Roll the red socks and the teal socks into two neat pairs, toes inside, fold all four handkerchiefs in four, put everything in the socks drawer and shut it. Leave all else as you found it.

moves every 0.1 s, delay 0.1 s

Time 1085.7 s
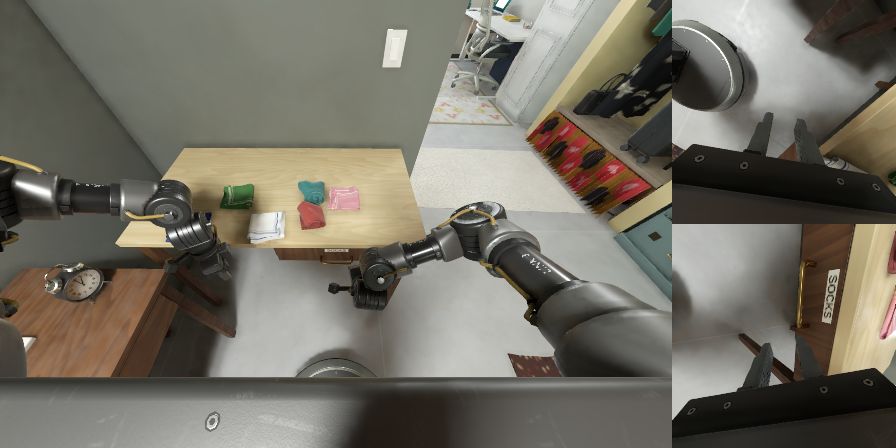C552 R515682334492578562477438576033e574596319 L415659326500600500457499590031e370554306 E500552

R480511519514511506500
R480511519514511506500
R482511517513510505500
R489506511509506503500
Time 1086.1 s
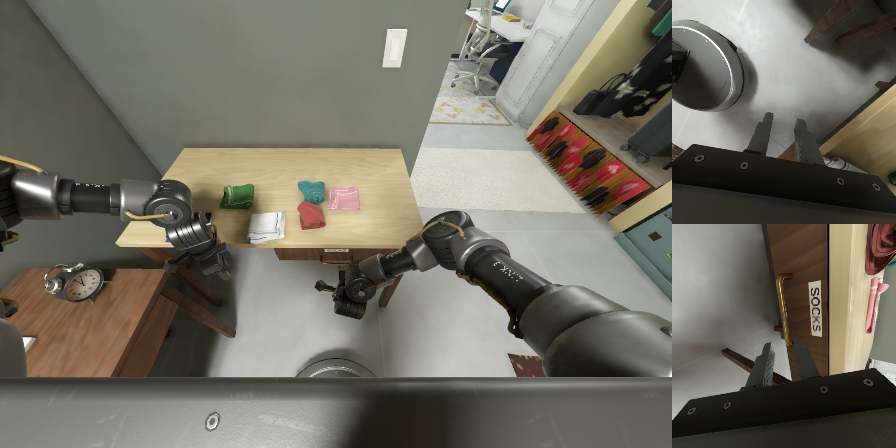C552 R506687342498564577495423563028e560601316 L415659326500600500457499590031e370554306 E500552

R496502504504502501497
R500500500501500501497
R501500500500500500497
R500500500500500500500
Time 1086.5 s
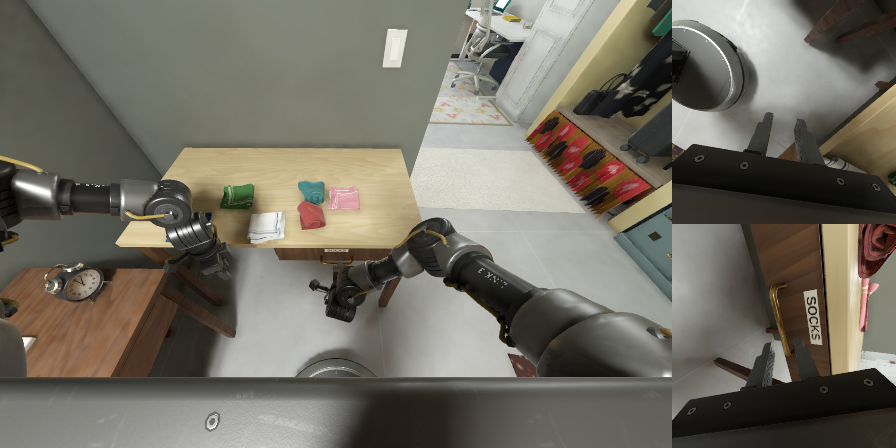C552 R503689345500557582500418557025e554603314 L415659326500600500457499590031e370554306 E500552

R500500500
hold
hold
hold
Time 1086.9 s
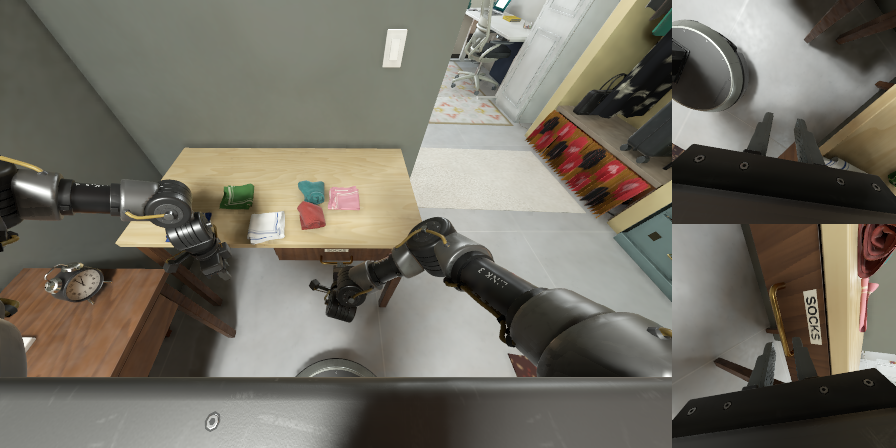C552 R503689345500557582500418557025e554603314 L415659326500600500457500590031e370554306 E500552

R500505506
R500510513
R500512517
R499512516
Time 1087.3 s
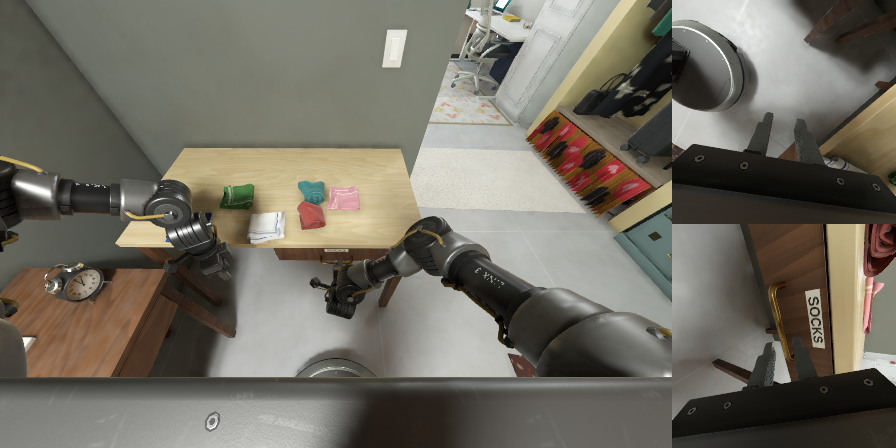C552 R503692349500557582500418557025e551603314 L415659326500600500457499590031e370554306 E500552

R500512516
R500512515
R500507509
hold
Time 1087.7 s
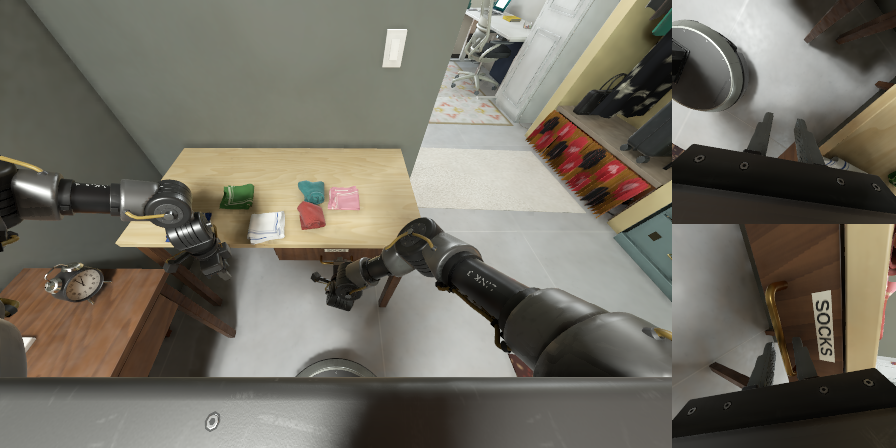C552 R503697355500557582500418557025e547603313 L415659326500600500457499590031e370554306 E500552

R500500500
R501500500500500500488
hold
hold
hold
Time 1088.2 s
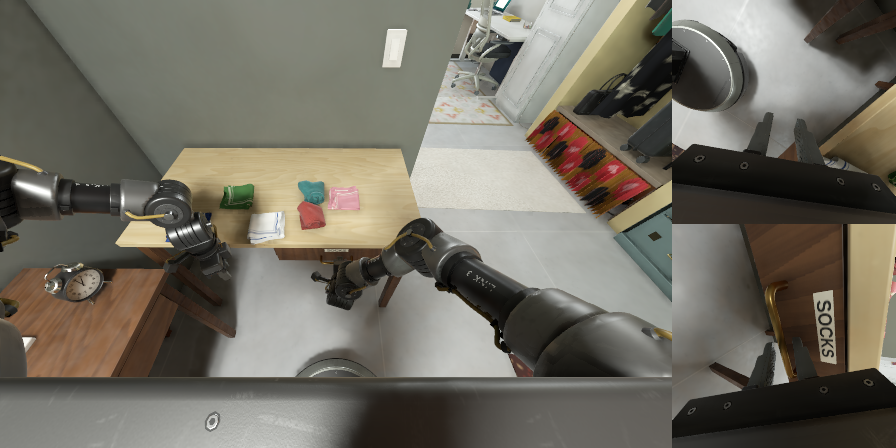C552 R503697355500557582500418557013e547603313 L415659326500600500457500590031e370554306 E500552

R500500500500500500487
hold
hold
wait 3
R500500494e498499500
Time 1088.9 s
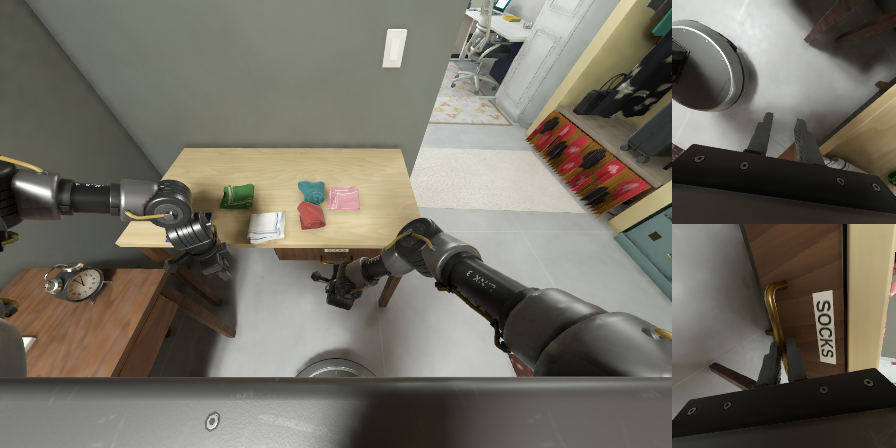C552 R503697355500557582500418557010e547603314 L415659326500600500457500590031e370554306 E500552

R500500490
R500500487
R500501485
R500501479
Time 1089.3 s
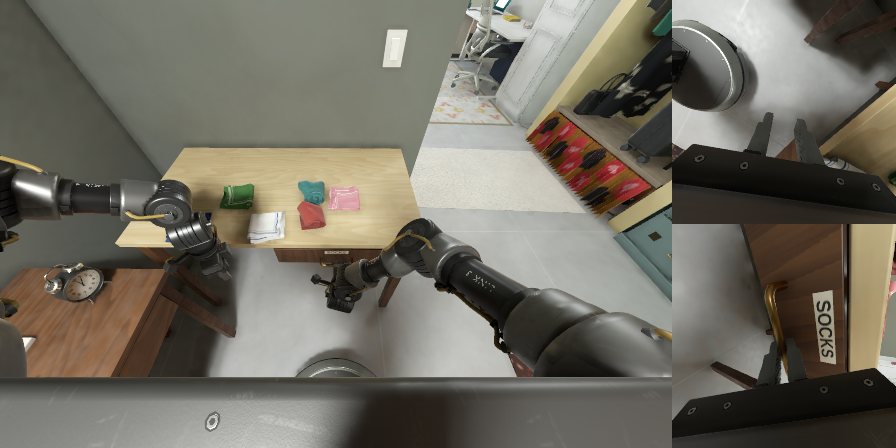C552 R503697352500557582500418557010e548604313 L415660326500600500457500590031e370554306 E500552

R500501472
R500501469
R500501469
R500501469
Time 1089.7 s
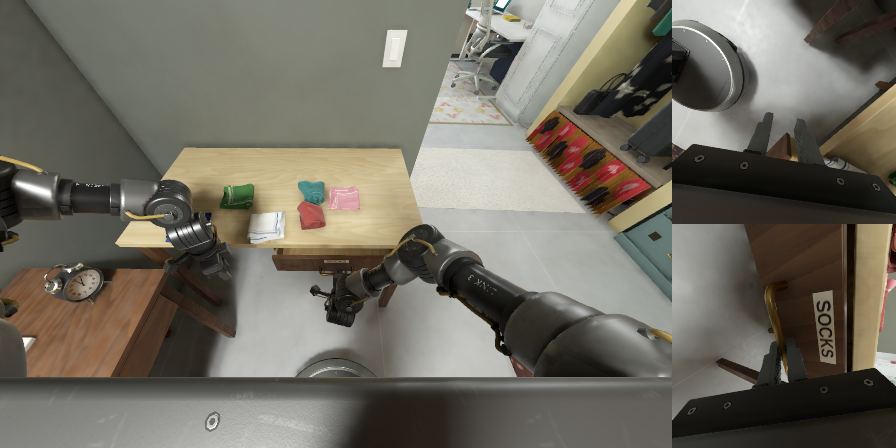C552 R503697340501557582500418557010e550608310 L415660326500600500457500590031e370554306 E500552

R500501469
R501501468
R501501469
R501501469
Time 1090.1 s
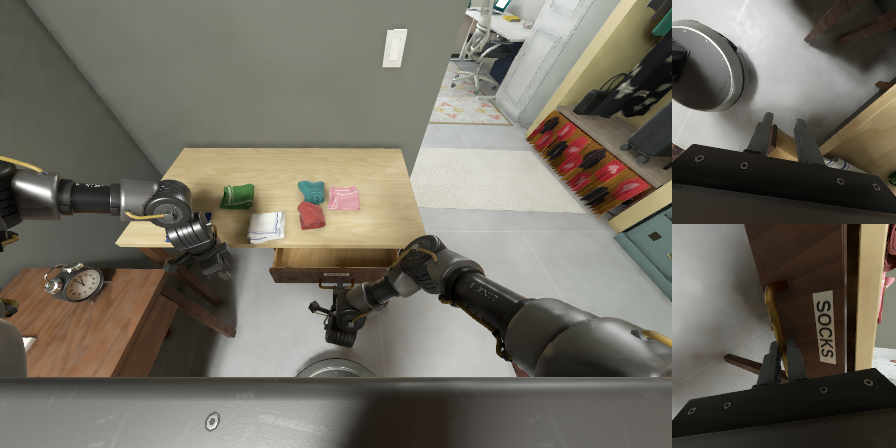C552 R503697327501557582500418557010e552613306 L415660326500600500457500590031e370554306 E500552

R501501469
R501501469
R501501468
R501501468
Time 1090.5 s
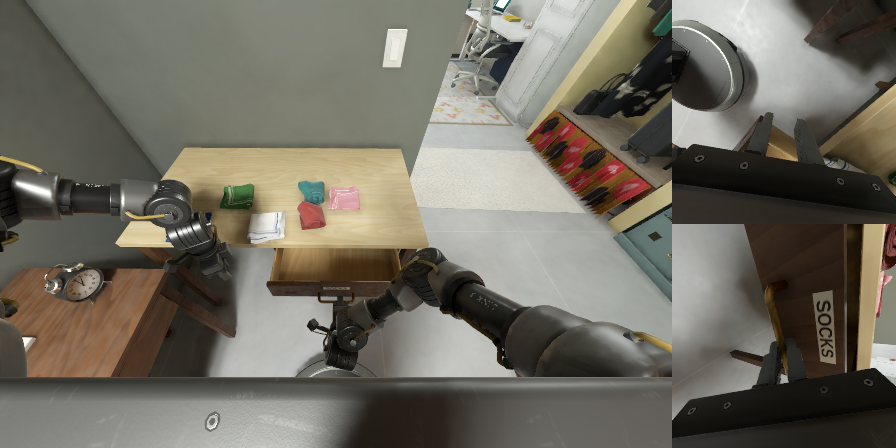C552 R503697315501557582500418557010e553619301 L415660326500600500457500590031e370554306 E500552

R501501471
R501501481
hold
R501501499
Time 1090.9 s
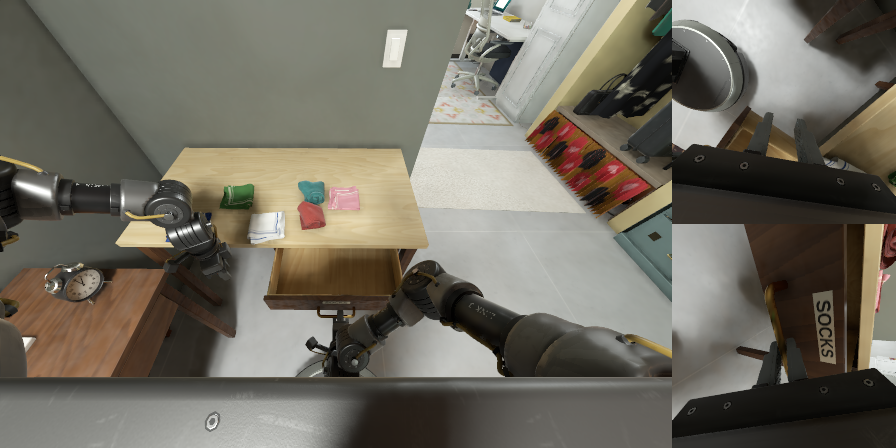C552 R503697306501557582500418557010e553622298 L415659326500600500457499590031e370554306 E500552

hold
hold
R501501492
R501501484
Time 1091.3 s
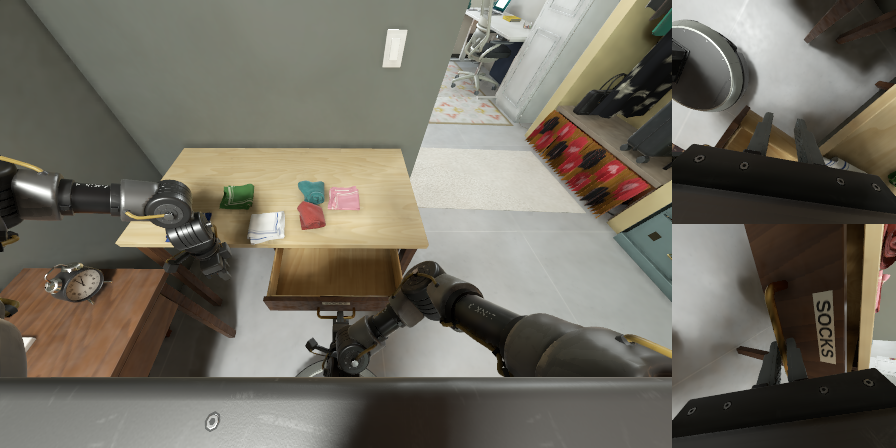C552 R503697305501557582500418557010e553622297 L415660326500600500457500590031e370554306 E500552

R501501478
R501501478
R501501479
R502501481
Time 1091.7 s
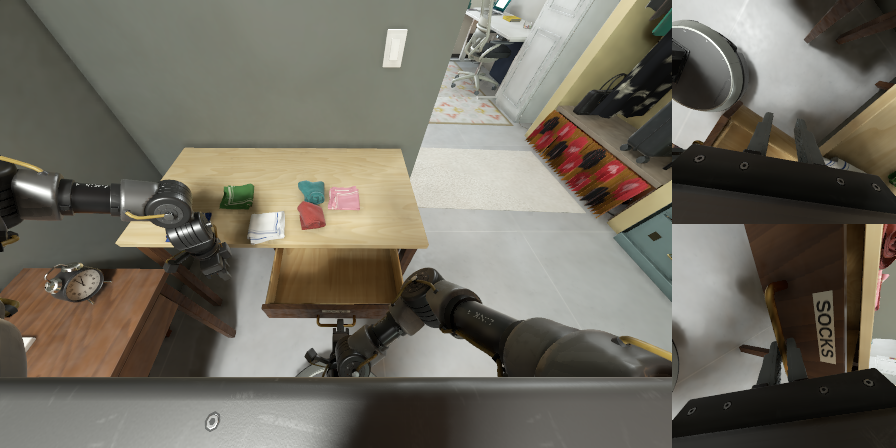C552 R503697297501557582500418557010e552626293 L415660326500600500457500590031e370554306 E500552

R502501487
hold
hold
hold
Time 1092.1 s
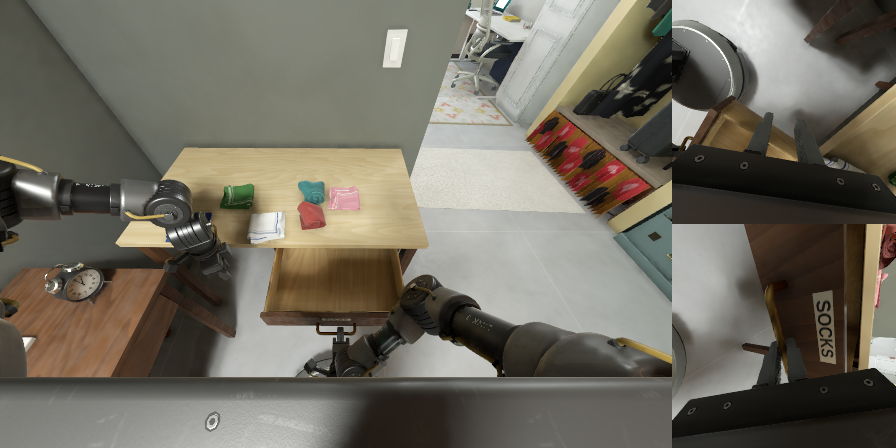C552 R503697293500557582500418557010e552627291 L416660326500600500457500590031e370554306 E500552

R502501495e502504495
R502501490
R502501487
R502501487
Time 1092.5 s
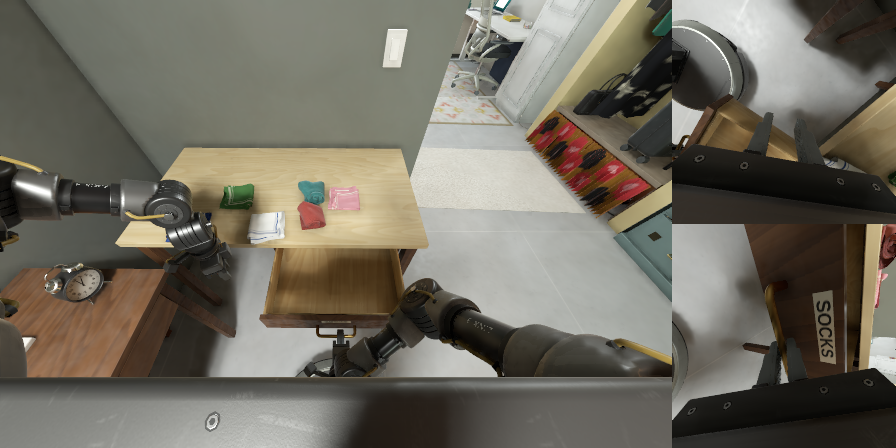C552 R503697290500557582500418557010e552629289 L416660326500600500457500590031e370554306 E500552

R502501487
R502501488
R502501492
hold
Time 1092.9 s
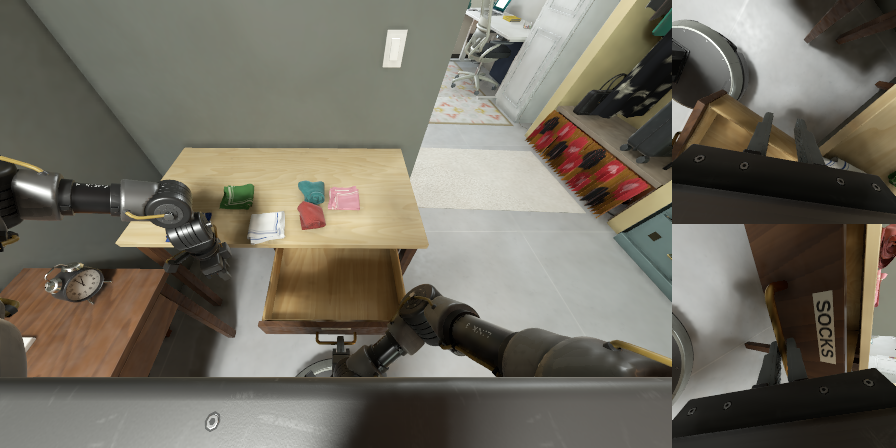C552 R503697286500557582500418557010e551630287 L416660326500600500457500590031e370554306 E500552

hold
R502501499
hold
R502501497
R502501492
R502501488
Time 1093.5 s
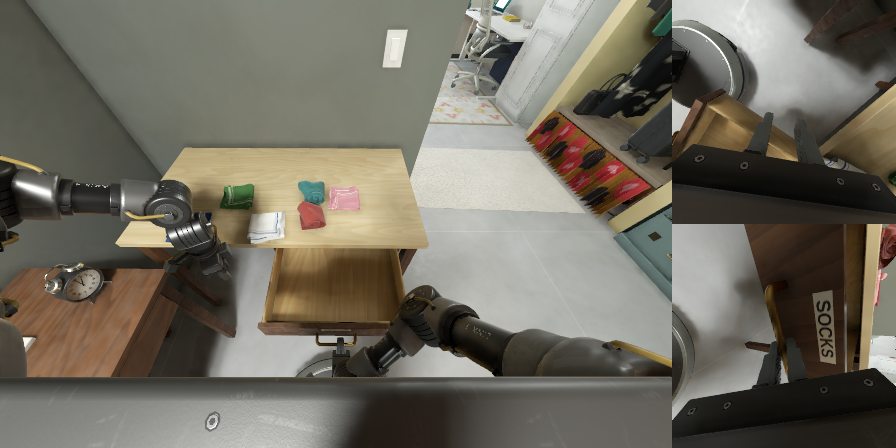C552 R503697284500557582500418557010e551631286 L416660326500600500457500590031e370554306 E500552

R502501487
R502501487
R502501487
R502501489
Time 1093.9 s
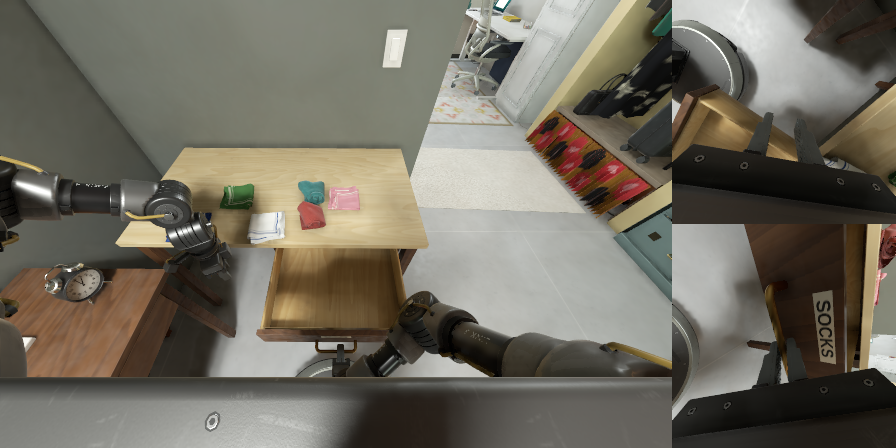C552 R503697280500557582500418557010e551632284 L416660326500600500457500590031e370554306 E500552

hold
hold
hold
R502501496
R502501493e498500500
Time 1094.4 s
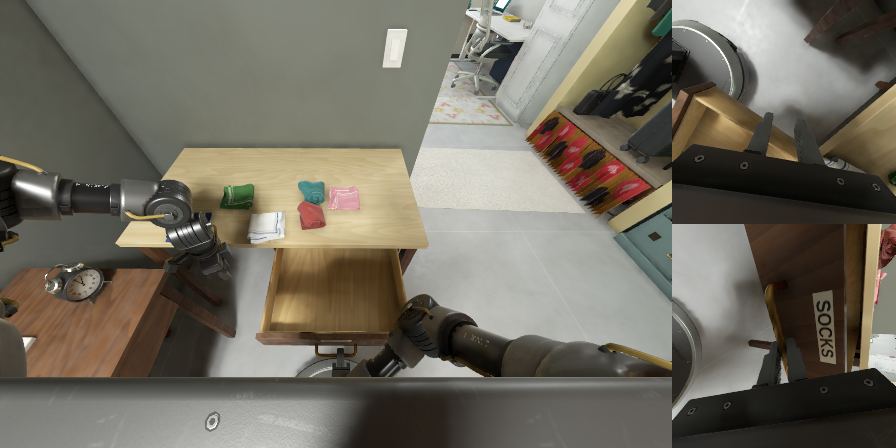C552 R503697278500557582500418557010e550633282 L416660326500600500457500590031e370554306 E500552

R502501491e493497503
R502501491e490495506
R502502492e488494506
R502502493e488494505
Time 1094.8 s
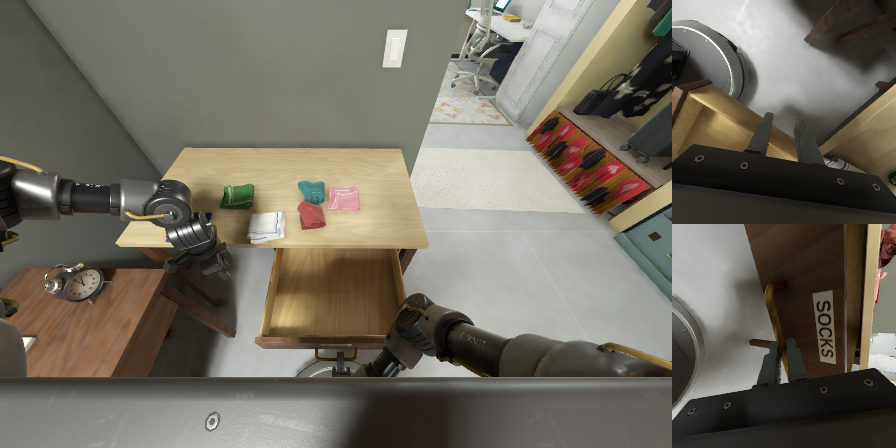C552 R503697274501557582500418557010e546631283 L416659326500600500457500590031e370554306 E500552

Re492496503
R502502498
hold
hold
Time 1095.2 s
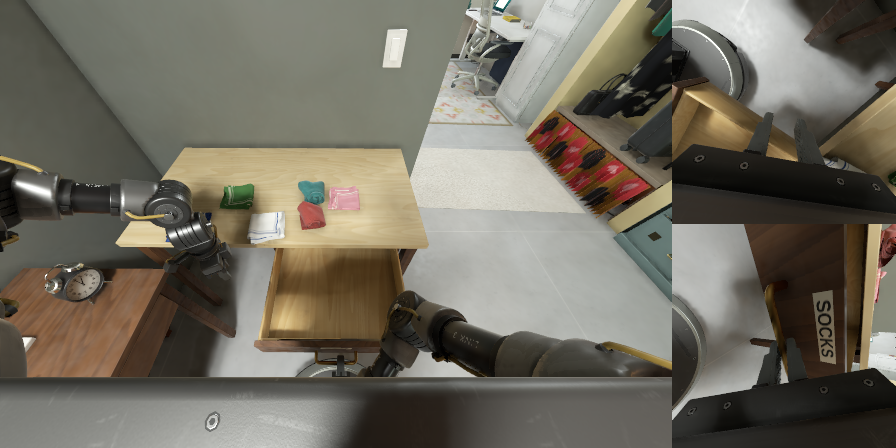C552 R503697273501557582500418557010e544631284 L416660326500600500457500590031e370554306 E500552

R502502500498499501510
R502502500497499500516
R502501500497500500500e507501501
R501499499498500501500e508502500
R500496495496500501500e510503499
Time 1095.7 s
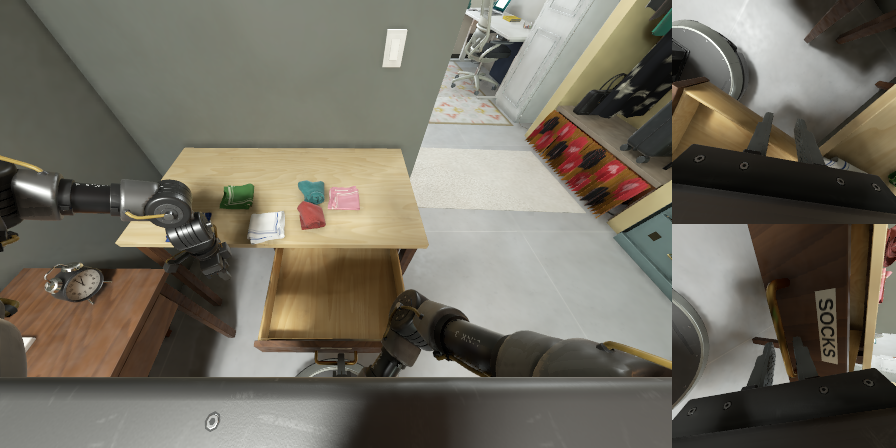C552 R503697273501560580500420560026e546631284 L415659326500600500457500590031e370554306 E500552

R500493492494500500500
R500492490493500500500
R500491489492500500500e514504497
R500488488491500500500e520507494
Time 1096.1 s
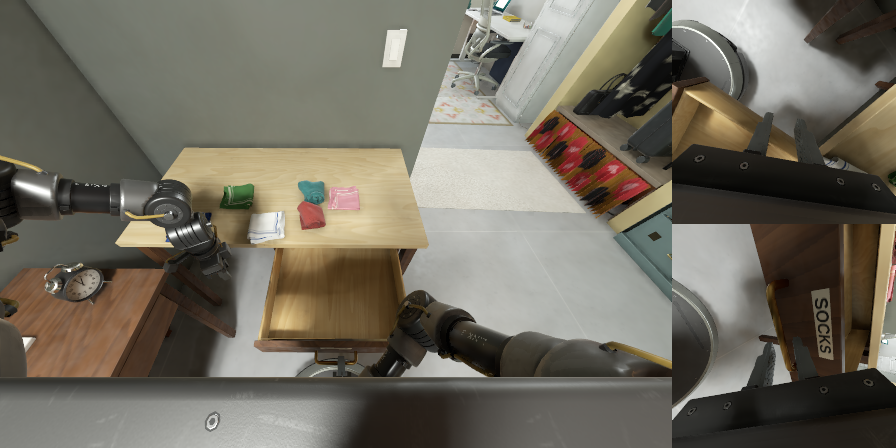C552 R503694269500566575500425566026e551632284 L415659326500600500457500590031e370554306 E500552

R502485488490500500500
R511487493490500500500
R521491498490500500500
R526493502491500500500
